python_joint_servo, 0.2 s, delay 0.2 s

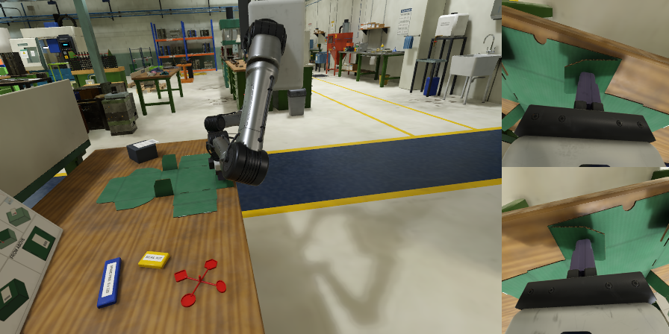R joints 8 24 -57 116 28 -89 51, 264 -45 836, -4 23 -97, -18 96 23, 0. L joints 12 42 -70 125 27 -75 83, 232 121 835, 4 -22 -97, -18 96 -23, 0. Torso joints 472. Base. Camera 77 1099 1332, 3 -90 -43, -100 -1 -6
right.servo_j([0.133, 0.421, -0.987, 2.021, 0.492, -1.548, 0.882])
right.gripper.move(0.000)
left.servo_j([0.214, 0.739, -1.214, 2.176, 0.472, -1.307, 1.451])
left.gripper.move(0.000)
torso.move(0.472)
base.move(0.000, 0.000, 0.000)

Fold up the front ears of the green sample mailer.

right.servo_j([0.134, 0.397, -1.011, 1.978, 0.450, -1.550, 0.888])
left.servo_j([0.218, 0.700, -1.228, 2.133, 0.449, -1.335, 1.453])
